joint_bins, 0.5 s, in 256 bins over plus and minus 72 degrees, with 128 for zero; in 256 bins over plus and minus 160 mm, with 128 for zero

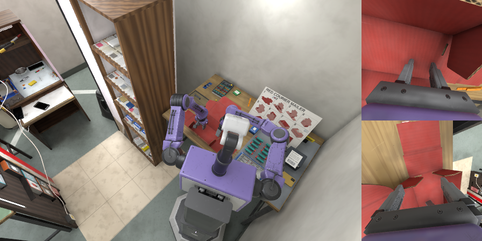R joints 101 8 67 77 -35 -86 20, 477 37 237, -20 10 -97, -88 42 23, 94. L joints 125 13 15 99 -32 -29 16, 524 200 156, 13 -6 -99, 41 91 0, 42. Torso joints 794. Base. Camera -334 40 1442, 54 21 -82, 37 -93 0

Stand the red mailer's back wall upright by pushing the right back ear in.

135 125 124 145 112 140 145 255 128 128 128 128 128 128 128 114 128 128 128 128
